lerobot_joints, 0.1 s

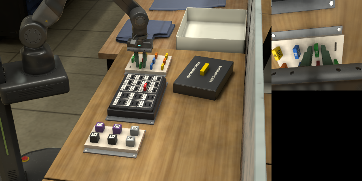R joints 10 43 95 0 41 -69, 502 -145 36, 0 0 -100, -85 52 0, 22. Torso joints 487. Base. Camera -73 -1904 963, 26 83 -50, 95 -32 -4
{"j1.pos": 10.2, "j2.pos": 43.5, "j3.pos": 95.3, "j4.pos": 0.1, "j5.pos": 41.0, "j6.pos": -68.7, "grip.pos": 20, "t1.pos": 487.0, "forward.pos": 0.0, "left.pos": 0.0, "turn_left.pos": 0.0}

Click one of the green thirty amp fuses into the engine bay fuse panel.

{"j1.pos": 10.2, "j2.pos": 43.5, "j3.pos": 95.3, "j4.pos": 0.1, "j5.pos": 41.1, "j6.pos": -68.7, "grip.pos": 0, "t1.pos": 487.0, "forward.pos": 0.0, "left.pos": 0.0, "turn_left.pos": 0.0}
